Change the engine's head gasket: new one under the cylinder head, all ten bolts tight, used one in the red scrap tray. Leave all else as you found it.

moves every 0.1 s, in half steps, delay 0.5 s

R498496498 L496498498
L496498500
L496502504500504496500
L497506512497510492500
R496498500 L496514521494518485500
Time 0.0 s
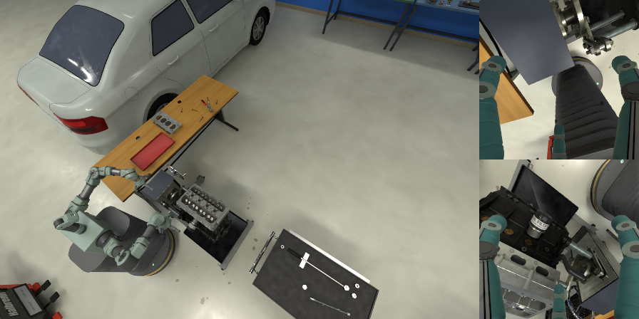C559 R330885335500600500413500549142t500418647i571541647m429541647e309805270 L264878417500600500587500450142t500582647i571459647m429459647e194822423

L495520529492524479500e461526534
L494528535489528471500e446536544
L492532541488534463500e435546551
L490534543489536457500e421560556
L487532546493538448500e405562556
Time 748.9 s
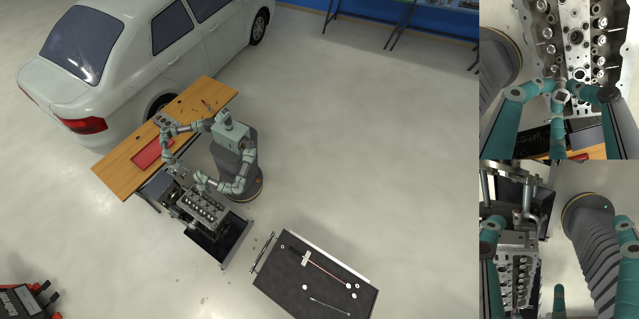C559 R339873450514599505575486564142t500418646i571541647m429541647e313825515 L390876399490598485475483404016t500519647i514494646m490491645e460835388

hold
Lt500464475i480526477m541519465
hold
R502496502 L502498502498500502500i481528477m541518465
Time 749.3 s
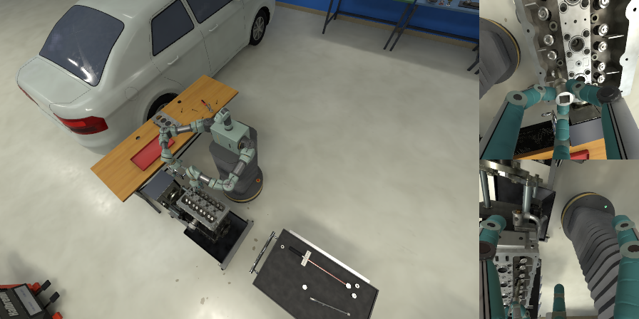C559 R339873451514599505575486564142t500418646i571541647m429541647e313825515 L377878407491599485475483405016t500519647i503490643m481498646e447838394

L506506501495500509500
L510514499492500515500t499464475i482529477
L512522499490502519500
L510522497488502519500
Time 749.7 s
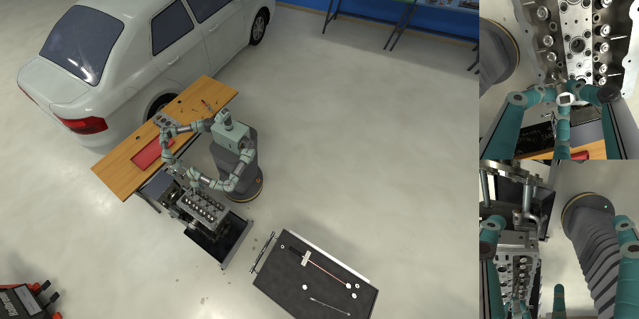C559 R339873450514599505575486564142t500418646i571541647m429541647e313825515 L377879407491598485475484404016t500519647i503490643m481498646e448838393

L508516499
L504506500495500507500t499463474i480529476m539519465
Lt499463475
Lt499463474m537520466
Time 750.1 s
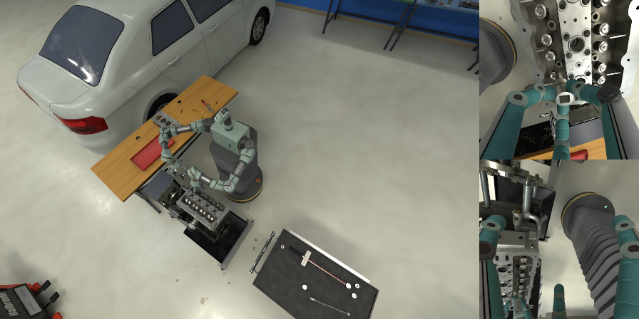C559 R339873450514599505575486564142t500418646i571541647m429541647e313824515 L377880407487598483476480405016t500519647i505491644m483497646e449840393

Lt499463475i474527474m533522469
Lt499463474i468524472m527524472
Lt499464475i461516471m520527475
L504498502i454504472m509532480
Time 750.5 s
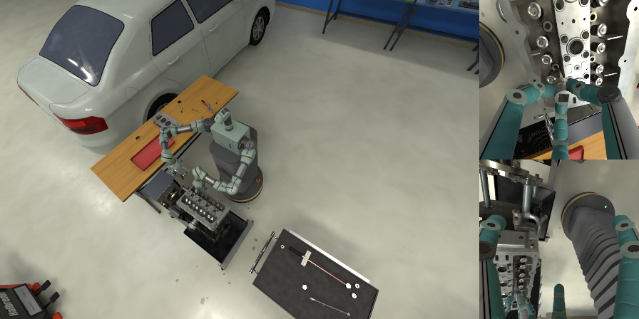C559 R339873450514599505575486564142t500418646i571541647m429541647e313824515 L378884406479595478477473406015t500519647i509492645m486494646e453846392

Lt500484489i450501466m506527487
L504498500
L504498500t500484489i451501467m506528486
Lt500481487i451501468m509530484
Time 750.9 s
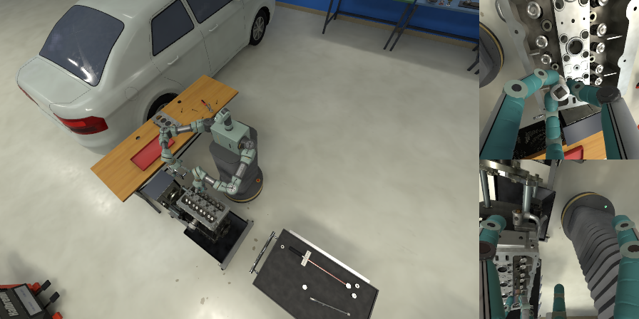C559 R339873450514599505575486564142t500418646i571541647m429541647e313824515 L378884406478595478477473406022t500515645i525509645m507487638e453847392

Lt500480487m510530483
Lt500482488i451501468m512532479
L502496502t500481487i450501466m514534475
L502494502t500481486i450502466m515535473
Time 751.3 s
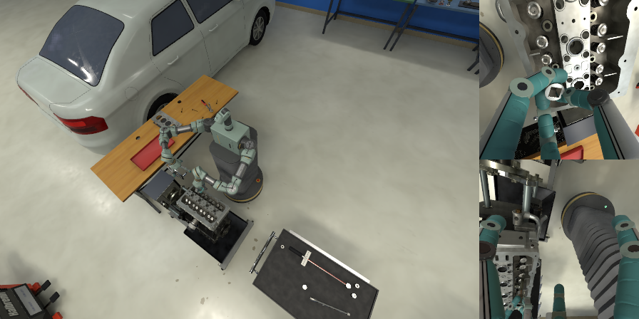C559 R339873450514599505575486564142t500418646i571541647m429541647e313824515 L378884406478595478477473406016t500499639i519516641m517485633e453847392

L500490502
L496490502t500481485i450502465m516535471
L490492503t500487490
L486496503
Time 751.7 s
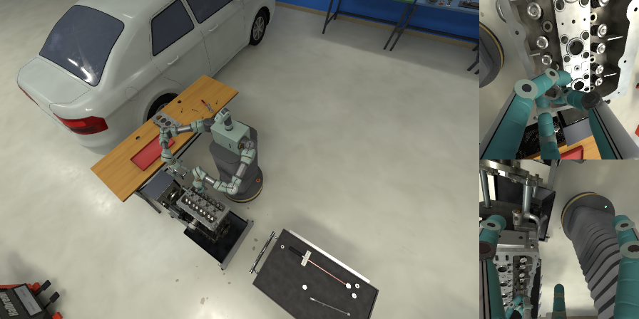C559 R339873450514599505575486564142t500418646i571541647m429541647e314824515 L378884406478595478477473406020t500494639i517518641m516484637e453847392

L482498502
L482500500
L484504500
L490508499
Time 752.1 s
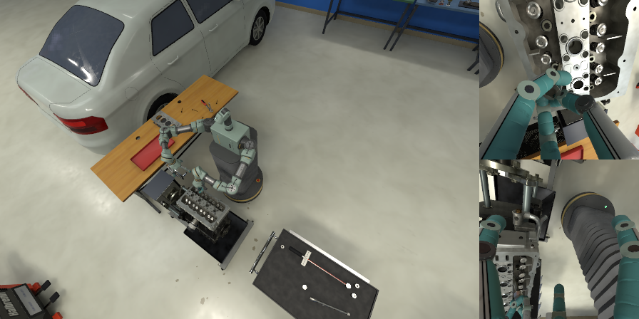C559 R339873450514599505575486564142t500418646i571541647m429541647e314824515 L378883406479595478477473406025t500487636i516518642m517484638e452846392

L496510498
hold
hold
hold
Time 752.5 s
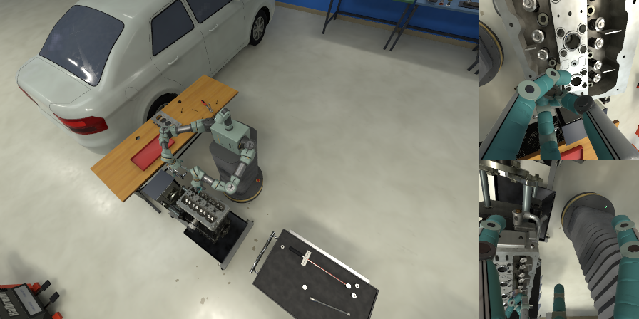C559 R339873450514599505575486564142t500418646i571541647m429541647e314824515 L374884407479595478477474406025t500488637i517518642m517484638e449846394

hold
Lt500492493i453500472m511533478
Lt500497497i458496480m506529486
L502498496502500496500t500500501i462494485m502527491e494506505
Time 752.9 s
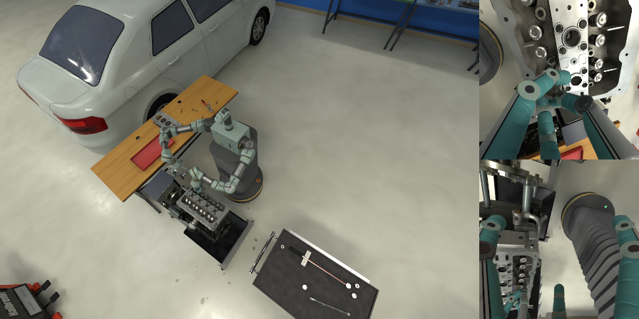C559 R339873450514599505575486564142t500418646i571541647m429541647e314824515 L373885407479596479477474406025t500487637i517518642m517484638e448848394

L501498494507500491500t500502501i464493487m499526493e487500507
L501498494511500487500t500503502i465492489m498525495
L502498496510500485500t500503502i466492489m497524496
L502498496510498485500t500504503i467491490m496523497
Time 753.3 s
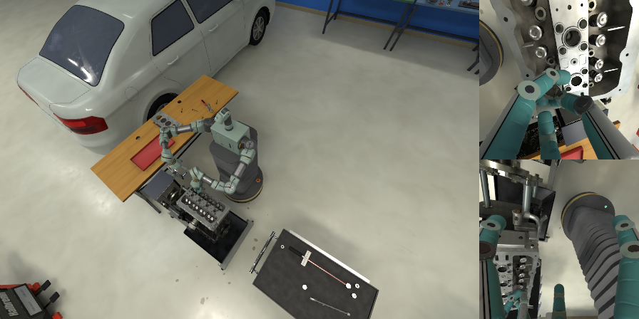C559 R339873450514599505575486564142t500418646i571541647m429541647e314825515 L373886407479595479477474406025t500487637i518517644m517484639e448848394

L502498498510498485500i467491491m495523498
L502498500509498489500t500504503i468491491
Lt500505503i468490491m495523498
Li468490491
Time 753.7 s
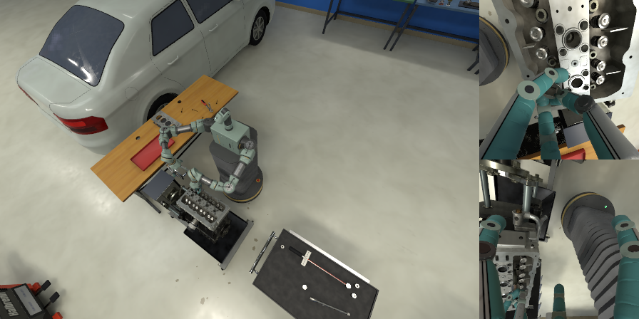C559 R339873450514599505575486564142t500418646i571541647m429541647e313824515 L373886406485597483476480405024t500489638i520516646m515483640e447847395

L504496500m494522498
Li468490492m494522499
hold
Li469490492
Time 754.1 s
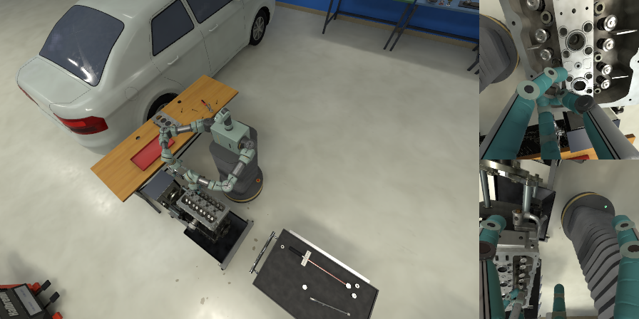C559 R339873450514599505575486564142t500418646i571541647m429541647e313824515 L373886405493599489476487404024t500489639i521516646m515483640e444844396

hold
L502498504
hold
L502502504
L502502502
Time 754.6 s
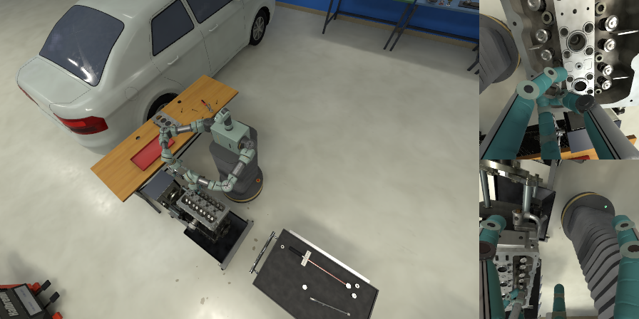C559 R339873450514599505575486564142t500418646i571541647m429541647e313824515 L373886405493599489475488404024t500489638i522516646m514483640e444844396

L500504502
L500502500502498502500
L502500500502492502500
L504498498502486502500
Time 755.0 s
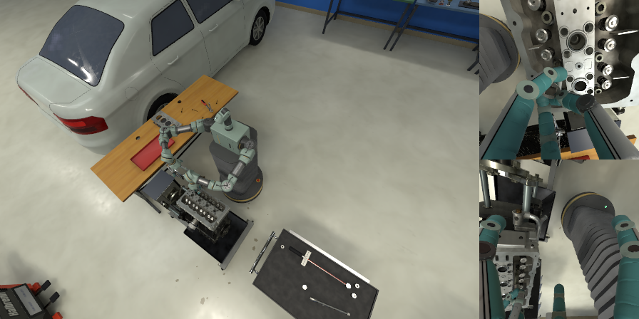C559 R339873450514599505575486564142t500418646i571541647m429541647e313824515 L373886406493599489476488404024t500489638i522516646m514483640e444844396

L506498497502484502500
L506498497502484504500
L506498499500484504500
L504498500500482504500
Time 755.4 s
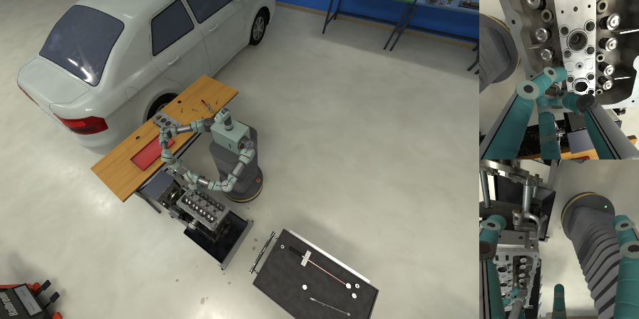C559 R339873450514599505575486564142t500418646i571541647m429541647e313824515 L373887406493599489476488404024t500489638i522516646m514483640e443845397

L502498502500482502500
L500498500502482502500
L500498498502484502500
L500496496502484504500
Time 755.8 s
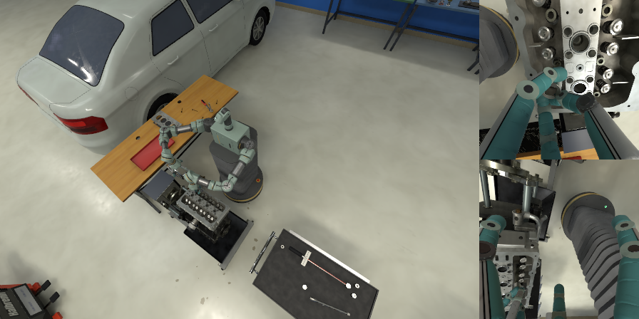C559 R339873450514599505575486564142t500418646i571541647m429541647e313824515 L373887405493599490485489402024t500489638i522516646m514483640e445844396

L501496494502484504500
L503498494502482504500
L506502495500480504500
L506506499500478504500
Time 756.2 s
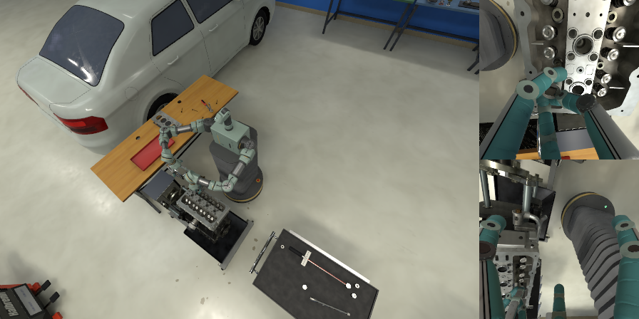C559 R339873450514599505575486564142t500418646i571541647m429541647e313824515 L373887405492599490495489401024t500489638i522515646m514483641e444843396

L504508500500478504500e502518502
L504510498502480504500e500518502
hold
hold
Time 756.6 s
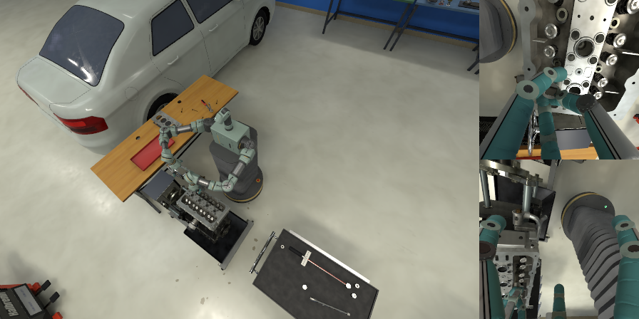C559 R339873450514599505575486564142t500418646i571541647m429541647e313824515 L372887404492599491505491401024t500489638i522515646m514483641e445843396

hold
L502504500
L504498502
L504492502
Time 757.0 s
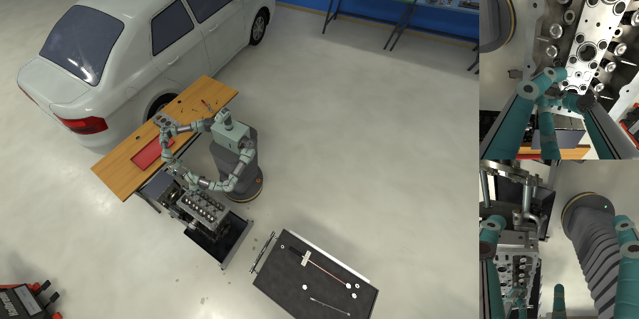C559 R339873451514599505575486564142t500418646i571541647m429541647e314824515 L373887404491599490518492402024t500489638i521516646m514483641e445843395

L504488504
L505482506
L507478505
hold
hold
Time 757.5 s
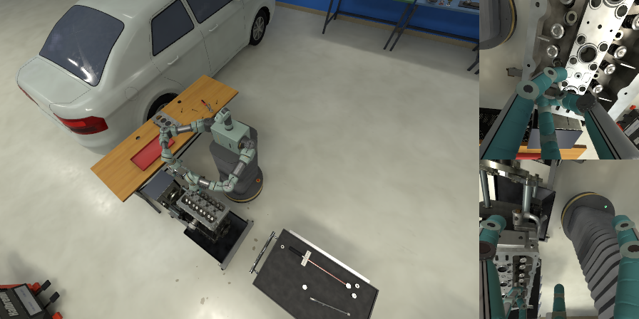C559 R339873450514599505575486564142t500418646i571541647m429541647e314825515 L373887404491599490520492402024t500489638i522515646m514483641e446843395

L502496502
hold
L502496502
hold
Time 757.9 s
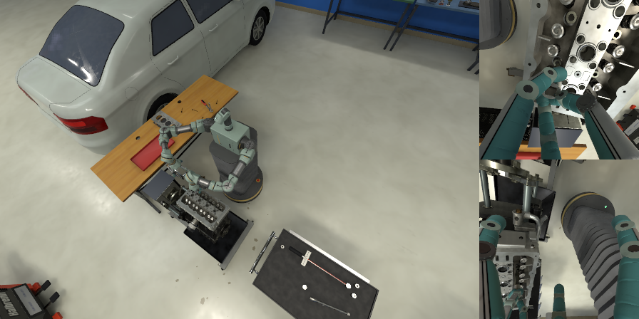C559 R339873450514599505575486564142t500418646i571541647m429541647e313824515 L373885404491599490520492402024t500489638i522515646m514483641e446841395

hold
hold
L504494502
hold
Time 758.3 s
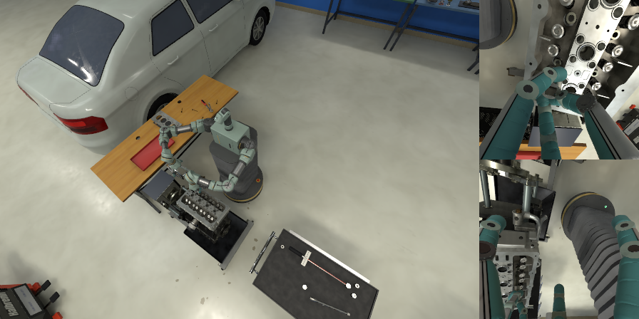C559 R339873450514599505575486564142t500418646i571541647m429541647e313824515 L373885404491599490520492402024t500489638i522515646m514483641e446841395

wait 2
L502502500502500498500
L500506500503500494500
L500510500505500491500
L500510498505500493500
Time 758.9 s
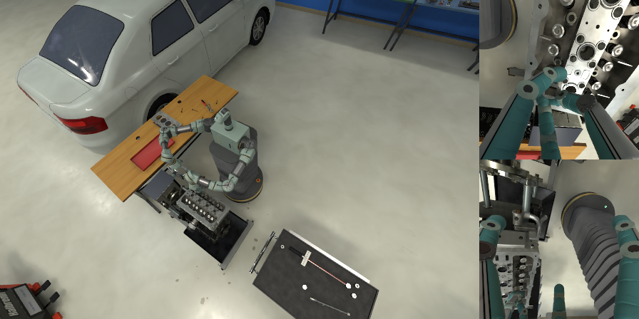C559 R339873450514599505575486564142t500418646i571541647m429541647e314824515 L373884405491599490520492402024t500489638i522515646m514483641e446840395

L500506498504500496500
hold
hold
L504496502
hold
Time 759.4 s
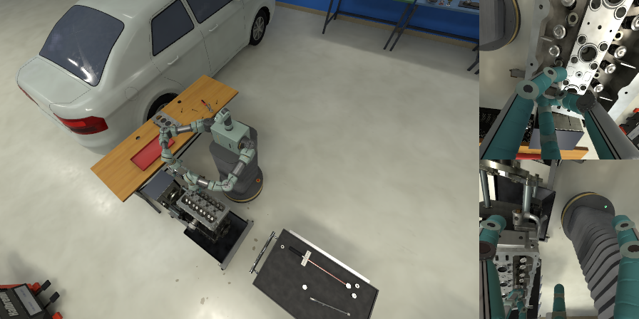C559 R339873450514599505575486564142t500418646i571541647m429541647e313824515 L373886404494600492520494402024t500489638i522515646m514483641e445840395

hold
L504496500500500502500
hold
L504498498
L504500500500498502500
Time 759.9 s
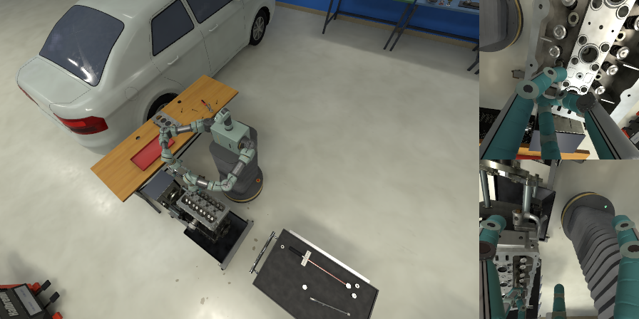C559 R339873450514599505575486564142t500418646i571541647m429541647e314824515 L373887404496600494520495402024t500489638i522515646m514483641e444841396

L504500498500492502500
L504500500502484504500
L504498498502480504500
L504498498502478504500
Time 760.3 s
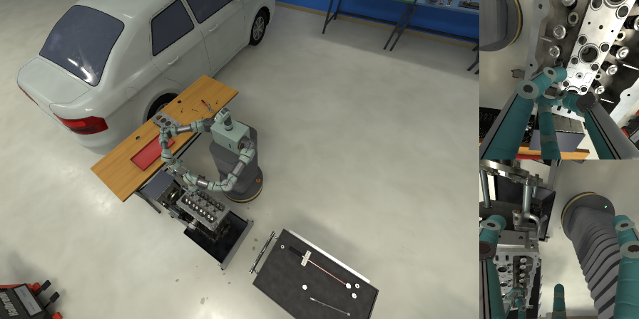C559 R339873450514599505575486564142t500418646i571541647m429541647e314824515 L373887404495600494520495402024t500489638i522515646m514483641e444841396

L504498498502478504500
L504498498502478504500
L506496499502478504500
L506496499502478504500
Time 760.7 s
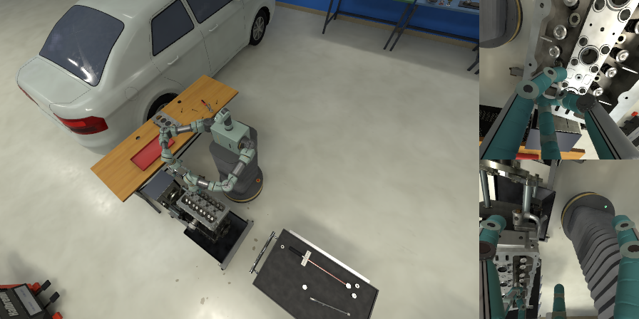C559 R339873450514599505575486564142t500418646i571541647m429541647e314824515 L373887404494600494525496403024t500489638i522515646m514483641e445841395

L506496499502476504500
L506496497502476504500
L506496497502476504500
L506496497502478504500
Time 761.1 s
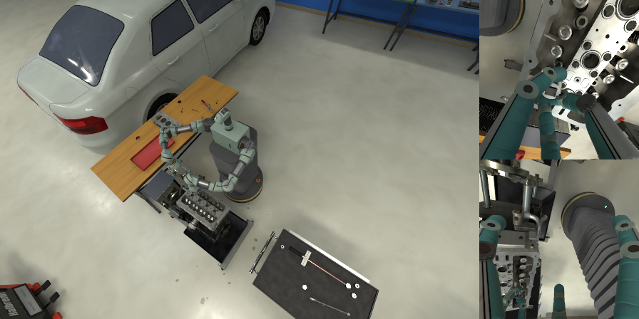C559 R339873450514599505575486564142t500418646i571541647m429541647e313824515 L373888403492600495539498408024t500489638i522515646m514483641e446841395

L504498500502478504500
L504498500502478504500
L504500500502480502500
L506500497502482502500
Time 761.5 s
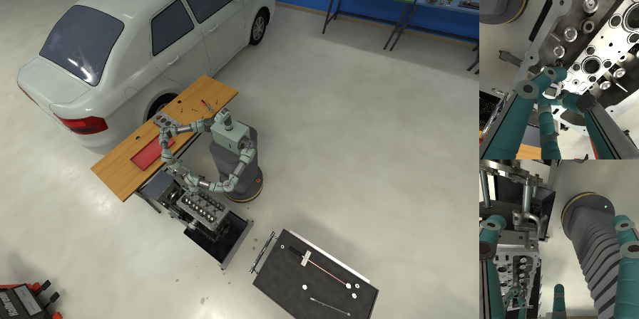C559 R339873450514599505575486564142t500418646i571541647m429541647e313824515 L373888402491599495552500415024t500489638i522515646m514483641e447840394

L506502497500484502500
L504504498500486502500
hold
hold
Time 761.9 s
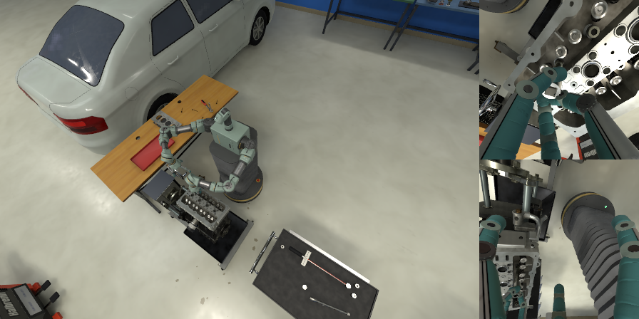C559 R339873450514599505575486564142t500418646i571541647m429541647e313824515 L373888402490599495562502421024t500489638i522515646m514483641e448840393

hold
hold
Lt500509505i473493493m495517499
Lt500521508i484487497m485511503
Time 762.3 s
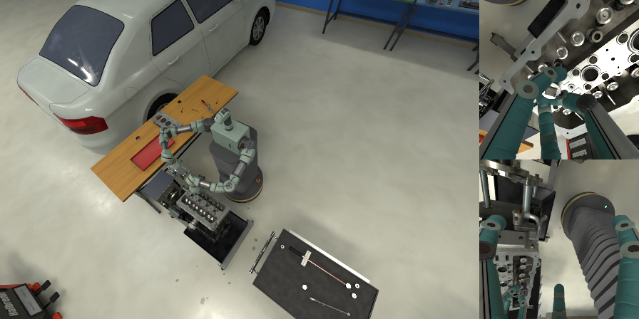C559 R339873450514599505575486564142t500418646i571541647m429541647e313824515 L374889402489599494569503427024t500489638i522515646m514483641e449839393

Lt500535510i499479500m470502506
Lt500538509i505475500m465498505
Lt500533505i501476498m469493502
Lt500514499i500481498m482498501
Lt500503499i498487497m492502500
Li497491499
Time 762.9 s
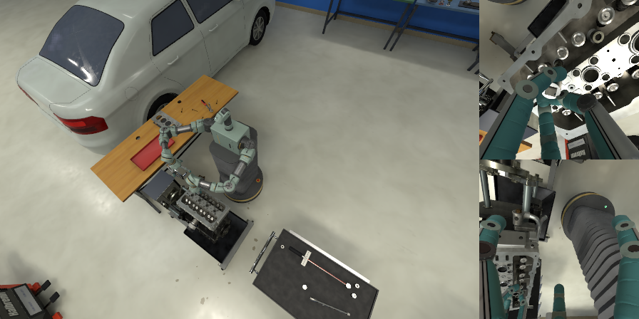C559 R339873450514599505575486564142t500418646i571541647m429541647e313824515 L374889402489599494569503428021t500493638i526513647m509483642e449840393

L504498502t500499501i497498501
Li498502502
Li499504501m501500500
hold
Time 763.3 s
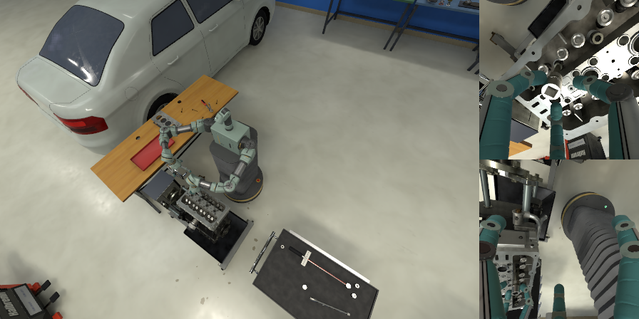C559 R339873450514599505575486564142t500418646i571541647m429541647e314824515 L374889402489599495569503428047t500531646i530488646m475482646e449840393

hold
hold
Li499501500
L504492502
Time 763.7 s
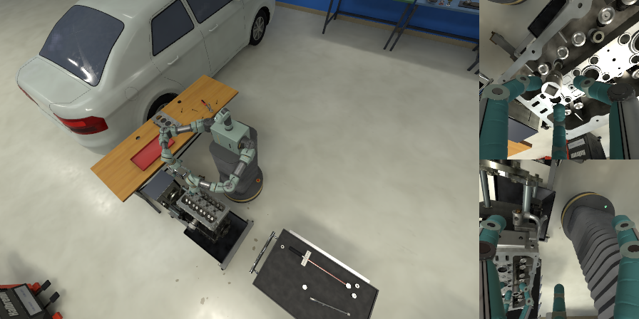C559 R339873450514599505575486564142t500418646i571541647m429541647e313824515 L373889402489599495569503428047t500530647i527482646m473485646e449840393

L507468505e500488500
L513444507500502502500e500474498
Re501506494 L530444495498514500500e521474490
R510498497 L550462481494528499500e536488482
R538508482 L567484469491538495500
R570514462 L571490464491540495500
